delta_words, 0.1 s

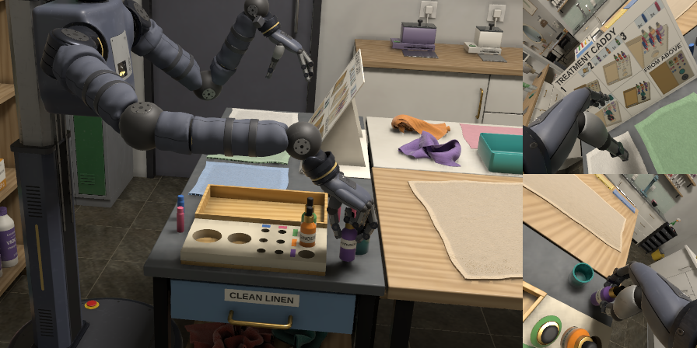R 199 618 1216, 0 100 0, 99 0 -11, 25, tips 15 27 124, 24 66 125, 6 66 125, -9 40 58, -21 40 52. L 99 489 1978, 0 100 0, -99 0 11, 96, tips 15 12 123, 21 -106 124, 4 -106 125, -12 -107 122, -28 -104 102. Base. Camera 689, 1 38 93, 100 -4 0

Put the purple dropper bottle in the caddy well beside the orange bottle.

R left 3 up 27 near 3 close 15t501517495i499493498m500491497r499501499l500500500 L right 0 B500500500
